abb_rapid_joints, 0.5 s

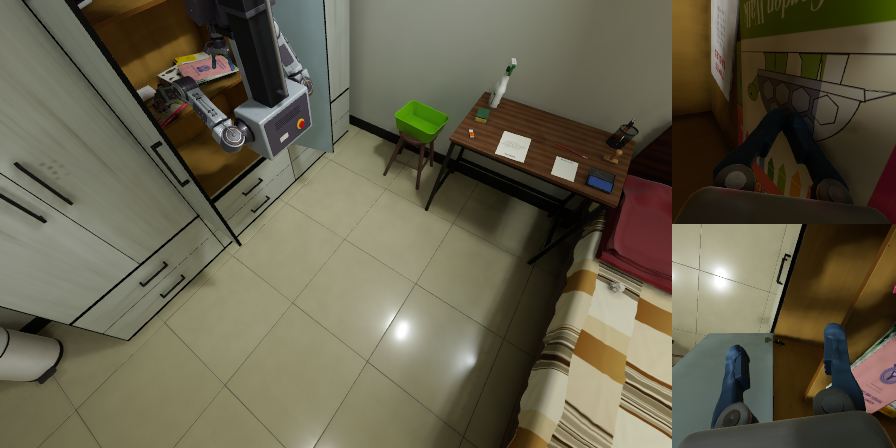R joints 158 0 51 71 71 -77 33, 363 -50 1171, 3 16 -99, 84 54 11, 72. L joints 127 -5 -8 69 -6 -7 97, 650 220 995, 78 0 -62, -62 0 -78, 0. Torso joints 416. Base. Camera -884 682 1872, 35 -41 -85, -80 -60 -4
T_ROB_R: MoveAbsJ [158.1,-0.5,51.3,71.4,71.1,-77.4,33.4], vmax, fine, tool0;
T_ROB_R: g_MoveTo 72.0;
T_ROB_L: MoveAbsJ [127.4,-4.7,-7.6,69.2,-6.2,-6.8,97.1], vmax, fine, tool0;
T_ROB_L: g_MoveTo 0.0;
Set_torso [416.0];
Set_base [0.0,0.0,0.0];

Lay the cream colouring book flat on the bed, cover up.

T_ROB_R: MoveAbsJ [158.1,-0.7,50.9,71.1,70.9,-77.7,33.2], vmax, fine, tool0;
T_ROB_L: MoveAbsJ [127.0,-4.7,-7.6,68.8,-6.2,-7.2,97.2], vmax, fine, tool0;
T_ROB_L: g_MoveTo 0.5;
Set_base [-77.8,0.1,-0.1];
